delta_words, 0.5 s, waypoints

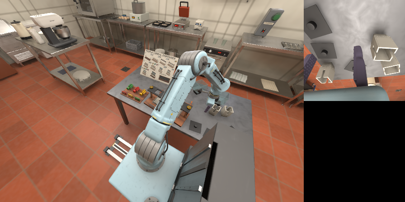R 432 613 496, 0 100 0, 46 0 89, 72. Base. Camera 778, 0 76 65, 100 0 0

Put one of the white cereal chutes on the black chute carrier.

R right 39 down 21 away 13 ccw 33 B500500500
